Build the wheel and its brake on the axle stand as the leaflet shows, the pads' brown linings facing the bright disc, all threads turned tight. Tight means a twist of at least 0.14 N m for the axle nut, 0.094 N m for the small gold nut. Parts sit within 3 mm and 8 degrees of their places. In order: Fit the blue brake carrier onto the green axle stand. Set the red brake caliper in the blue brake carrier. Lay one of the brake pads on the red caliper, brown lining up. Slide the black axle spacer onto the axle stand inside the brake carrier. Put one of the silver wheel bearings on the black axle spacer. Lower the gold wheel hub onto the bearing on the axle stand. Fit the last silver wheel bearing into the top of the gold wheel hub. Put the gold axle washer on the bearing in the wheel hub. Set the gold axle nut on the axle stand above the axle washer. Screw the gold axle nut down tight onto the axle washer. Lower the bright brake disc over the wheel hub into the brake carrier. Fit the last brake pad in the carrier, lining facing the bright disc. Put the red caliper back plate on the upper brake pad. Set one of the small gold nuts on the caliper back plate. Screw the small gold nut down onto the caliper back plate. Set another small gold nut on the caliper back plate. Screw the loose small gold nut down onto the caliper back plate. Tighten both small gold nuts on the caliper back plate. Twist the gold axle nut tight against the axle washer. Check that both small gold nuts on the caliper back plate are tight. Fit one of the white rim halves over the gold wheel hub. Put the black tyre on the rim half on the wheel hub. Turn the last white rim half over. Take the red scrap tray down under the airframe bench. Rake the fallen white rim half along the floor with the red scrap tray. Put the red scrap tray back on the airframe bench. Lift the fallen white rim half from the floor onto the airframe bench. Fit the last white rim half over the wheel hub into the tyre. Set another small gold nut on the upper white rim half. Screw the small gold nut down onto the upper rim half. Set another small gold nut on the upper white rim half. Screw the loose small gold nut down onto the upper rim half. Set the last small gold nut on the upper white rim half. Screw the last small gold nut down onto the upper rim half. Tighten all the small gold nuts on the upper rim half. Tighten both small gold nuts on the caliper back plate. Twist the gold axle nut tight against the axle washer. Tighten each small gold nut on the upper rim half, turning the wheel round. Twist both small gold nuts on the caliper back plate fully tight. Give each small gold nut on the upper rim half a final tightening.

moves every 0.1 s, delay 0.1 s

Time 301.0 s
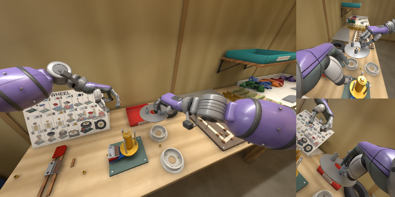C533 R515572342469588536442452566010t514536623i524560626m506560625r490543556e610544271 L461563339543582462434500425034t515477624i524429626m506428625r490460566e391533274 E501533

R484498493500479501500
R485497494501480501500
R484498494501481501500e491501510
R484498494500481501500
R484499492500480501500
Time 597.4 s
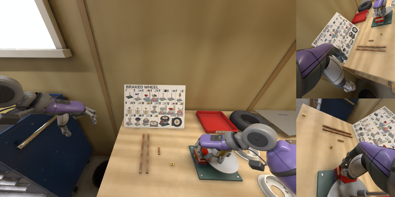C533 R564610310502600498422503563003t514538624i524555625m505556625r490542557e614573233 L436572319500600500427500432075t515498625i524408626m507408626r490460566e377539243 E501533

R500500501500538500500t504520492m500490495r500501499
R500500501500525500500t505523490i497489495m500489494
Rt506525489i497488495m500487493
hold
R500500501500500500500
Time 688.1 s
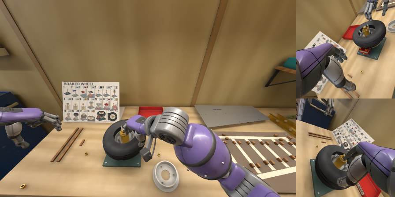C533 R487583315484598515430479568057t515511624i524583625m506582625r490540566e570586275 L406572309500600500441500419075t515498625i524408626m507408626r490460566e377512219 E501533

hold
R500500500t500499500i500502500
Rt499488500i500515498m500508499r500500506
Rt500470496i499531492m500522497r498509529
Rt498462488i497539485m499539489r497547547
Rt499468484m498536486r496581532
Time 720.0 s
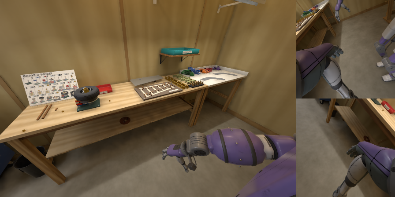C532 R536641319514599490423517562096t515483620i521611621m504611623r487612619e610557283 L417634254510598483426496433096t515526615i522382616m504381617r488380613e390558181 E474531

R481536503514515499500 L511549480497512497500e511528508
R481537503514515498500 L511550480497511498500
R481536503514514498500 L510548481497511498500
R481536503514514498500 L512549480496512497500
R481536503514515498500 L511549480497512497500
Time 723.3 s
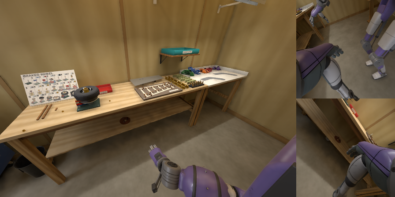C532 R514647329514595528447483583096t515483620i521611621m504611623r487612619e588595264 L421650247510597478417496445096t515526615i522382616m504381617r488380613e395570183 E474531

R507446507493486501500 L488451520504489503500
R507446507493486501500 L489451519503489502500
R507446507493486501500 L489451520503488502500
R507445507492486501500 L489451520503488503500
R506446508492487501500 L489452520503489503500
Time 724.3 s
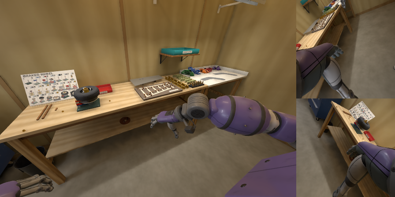C532 R521591335502600508412498548096t515483620i521611621m504611623r487612619e609548289 L410599269505600493447497415096t515526615i522382616m504381617r488380613e386543180 E474531

R505454506494488501500 L489452520503489503500e497498509
R504463504495491502500 L489453520503489503500
R502479502496495501500 L491458517503490503500
R501493501498498500500 L493468513502492502500
L496481508
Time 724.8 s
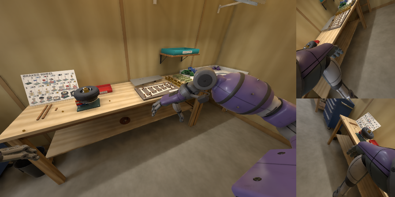C532 R523573337500600500406500533096t515483620i521611621m504611623r487612619e607545293 L404576278501600499465499407096t515526615i522382616m504381617r488380613e384543185 E474531

L498494503501499500500
hold
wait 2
L500500500
hold
B500498500
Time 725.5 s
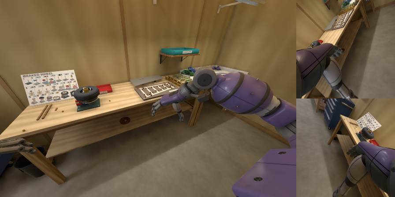C532 R523573337500600500406500533096t515483620i521611621m504611623r487612619e607546293 L403573280500600500467500406096t515526615i522382616m504381617r488380613e384544187 E474531

B502496500
B504494500
B506493500
B507491500
B509489500
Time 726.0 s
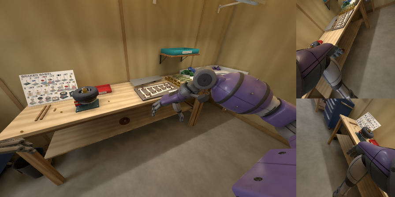C532 R523573337500600500406500533096t515483620i521611621m504611623r487612619e606546293 L403573280500600500466500406096t515526615i522382616m504381617r488380613e384544187 E474531

B510487500
B511485500
B512483500
B514481500
B515480500
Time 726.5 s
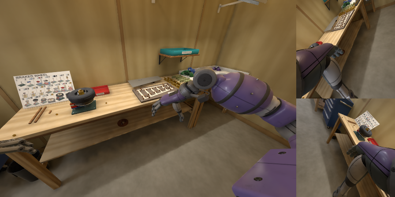C532 R523573337500600500406500533096t515483620i521611621m504611623r487612619e606546293 L403573280500600500466500406096t515526615i522382616m504381617r488380613e384544186 E474531

B517478500
B518476500
B519475500
B520474500
B521472500
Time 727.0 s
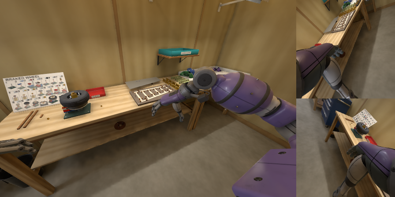C532 R523573337500600500406500533096t515483620i521611621m504611623r487612619e606546292 L403573280500600500466500406096t515526615i522382616m504381617r488380613e383544186 E474531

B522470500
B523468500
B524468500
B525467500
B527465500
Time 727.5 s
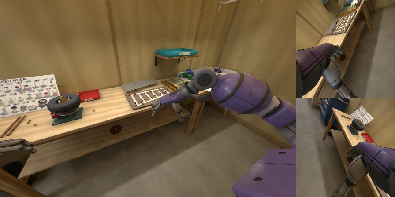C532 R523573337500600500406500533096t515483620i521611621m504611623r487612619e605546292 L403573280500600500466500406096t515526615i522382616m504381617r488380613e383544185 E474531

B527464500
B527464500
B528462500
B529461500
B530460500
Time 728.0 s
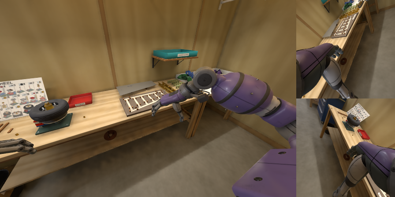C532 R523572337500600500406500533096t515483620i521611621m504611623r487612619e606546292 L403573280500600500466500406096t515526615i522382616m504381617r488380613e383544185 E474531

B531460500
B531459500
B531458500
B531458500
B531458500
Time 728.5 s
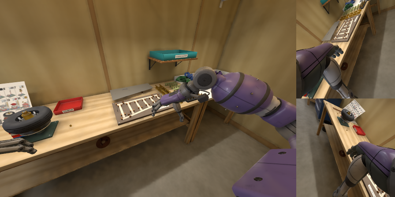C532 R523573337500600500406500533096t515483620i521611621m504611623r487612619e605546291 L403573280500600500466500406096t515526615i522382616m504381617r488380613e383544185 E474531

L500500500 B532458500
B532458500
B532457500
B532457500
B532458500
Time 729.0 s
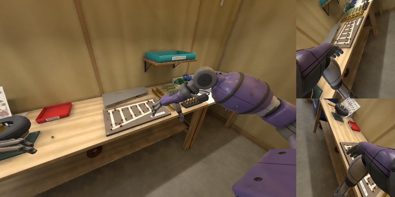C532 R523573337500600500406500533096t515483620i521611621m504611623r487612619e605546291 L403573280500600500466500406096t515526615i522382616m504381617r488380613e383544185 E474531

B532457500
B531458500
B531458500
B532458500
B532459500
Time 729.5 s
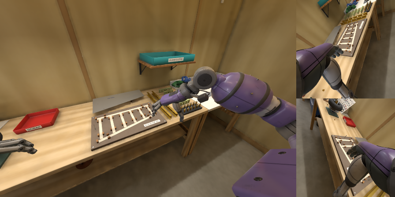C532 R523573337500600500406500533096t515483620i521611621m504611623r487612619e605546291 L403573280500600500466500406096t515526615i522382616m504381617r488380613e383544185 E474531

B531460500
B530460500
B529460500
B528461500
B527464500
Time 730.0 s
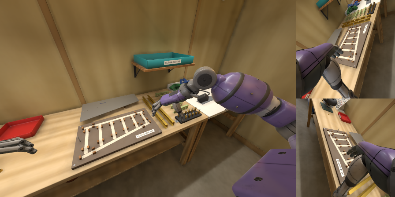C532 R523573337500600500406500533096t515483620i521611621m504611623r487612619e605546291 L403573280500600500466500406096t515526615i522382616m504381617r488380613e383544185 E474531

B527465500
B526465500
B525466500
B525467500
B524468500
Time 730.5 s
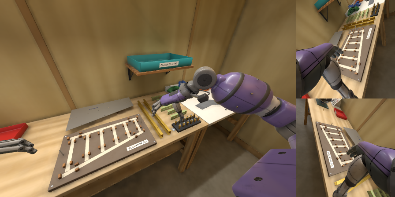C532 R523573337500600500406500533096t515483620i521611621m504611623r487612619e605546292 L403573280500600500466500406096t515526615i522382616m504381617r488380613e383544185 E474531

B523470500
B521472500
B520473500
B519474500
B518476500
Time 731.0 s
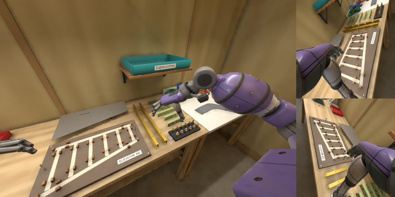C532 R523573337500600500406500533096t515483620i521611621m504611623r487612619e606546292 L403573280500600500466500406096t515526615i522382616m504381617r488380613e383544186 E474531

B517477500
B516479500
B514481500
B513483500
B512485500
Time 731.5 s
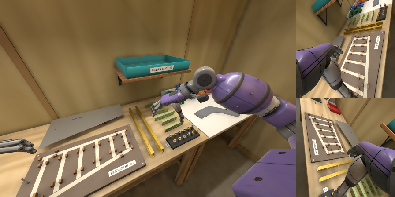C532 R523573337500600500406500533096t515483620i521611621m504611623r487612619e606546292 L403573280500600500466500406096t515526615i522382616m504381617r488380613e383544186 E474531

B511486500
B509488500
B507490500
B506492500
B504494500
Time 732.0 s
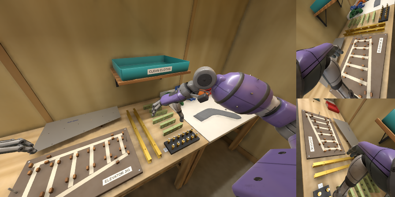C532 R523573337500600500406500533096t515483620i521611621m504611623r487612619e606546293 L403573280500600500466500406096t515526615i522382616m504381617r488380613e384544187 E474531

B503496500
hold
hold
hold
E502502
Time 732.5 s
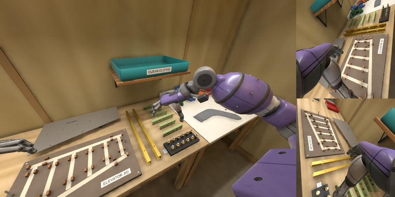C532 R523573337500600500406500533096t515483620i521611621m504611623r487612619e607546293 L403573280500600500466500406096t515526615i522382616m504381617r488380613e384544187 E474531

E516513
E539532
E556546
E556545
hold
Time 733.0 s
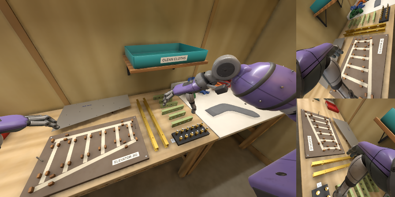C539 R539570334500600500412500547096t515483620i521611621m504611623r487612619e615543278 L412570296500600500453500412096t515526615i522382616m504381617r488380613e379542207 E483539

hold
hold
hold
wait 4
Rt500501501i500499501m501500500r500495501
Rt500502502i501497502m501498501r500469501
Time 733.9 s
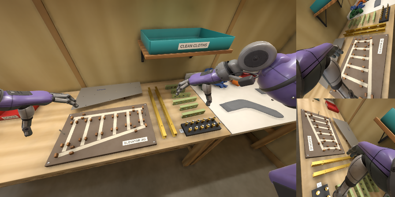C544 R549569331500600500417500555096t515483620i521611621m504611623r487612619e619542268 L419569305500600500444500417096t515526615i522382616m504381617r488380613e377540220 E488543

Rt500505503i502496503m502496502r502437480
Ri502496502m502496502r503439454
Rr500466450
Rr501492470
hold
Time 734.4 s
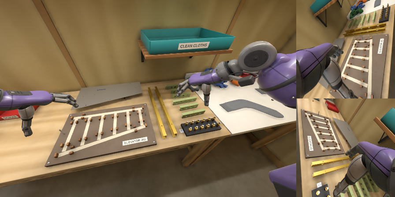C544 R549569331500600500417500555096t515487623i523606624m506607625r489540578e619542268 L419569305500600500444500417096t515526615i522382616m504381617r488380613e377540220 E488543

Rr501500496
R497504499500498500500t500504501i500495501m500495500
R490515497500492500500t500510501i500490501m500490500
R483525496500486500500t500511501i500489500m500488500
R479531495500482500500t500513500i500493499m500488500
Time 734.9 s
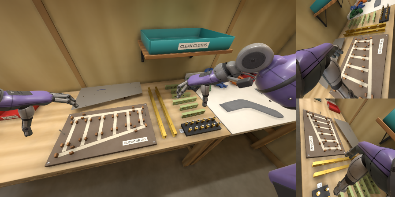C544 R547571330500600500414500552093t515493624i523599626m506601625r490540566e619544269 L419569305500600500444500417096t515526615i522382616m504381617r488380613e377540220 E488543

R478532494500481500500t500512500i500492499m500488500
R478533494500481500500t500512500i500489500m500488500
R478533494500481500500t500513500i500488500m500488500
R477533494500481500500t500511500i500488500m500489500
R477532494500481500500t500505500i500498500m500498500
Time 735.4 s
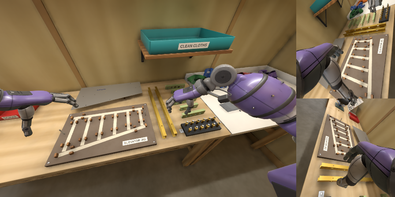C544 R536588327500600500402500520055t515512624i523582625m506582625r490540566e611557275 L419569305500600500444500417096t515526615i522382616m504381617r488380613e377540220 E488543

R477533494501481500500t500498500i500499500m500499500
R478532494501482500500t500502500i500497500m500498500
R481529494500484500500t501510498i500493499m500493498r500500499
R485522495500487500500t500501500i500499500m500499500r499500500
R492512497500493500500t500499500i501500500m500500501r500500501
